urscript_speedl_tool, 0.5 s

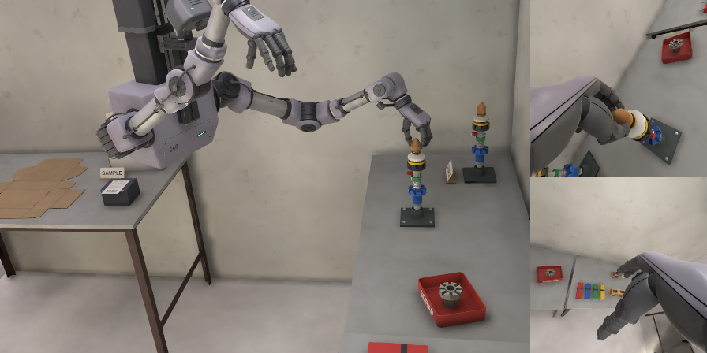R -38 371 1303, 0 100 0, 76 0 -65, 96, tips 15 -12 123, 26 105 124, 5 106 125, -16 106 122, -40 102 103. L 411 874 1891, 0 100 1, -70 -1 71, 24, tips 16 -27 124, 22 -67 125, 5 -64 124, -12 -42 56, -28 -40 51. Base. Camera 1912, -6 44 90, 99 13 0

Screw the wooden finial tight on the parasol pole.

speedl(in_tool([0.000, 0.000, 0.000, 0.00, 0.00, 0.00]), a=5) # right
rq_move(0) # right
set_thumb([0.000, 0.000, 0.000]) # right
set_index([0.000, 0.000, 0.000]) # right
set_middle([0.000, 0.000, 0.000]) # right
set_ring([0.000, 0.000, 0.000]) # right
set_little([0.000, 0.000, 0.000]) # right
speedl(in_tool([0.002, 0.001, -0.002, 0.02, 0.00, 1.32]), a=5) # left
rq_move(186) # left
set_thumb([-0.003, 0.037, 0.010]) # left
set_index([0.002, -0.019, 0.004]) # left
set_middle([0.000, -0.016, 0.006]) # left
set_ring([0.000, 0.000, 0.000]) # left
set_little([0.000, 0.000, 0.000]) # left
set_base([0.000, 0.000, 0.000])
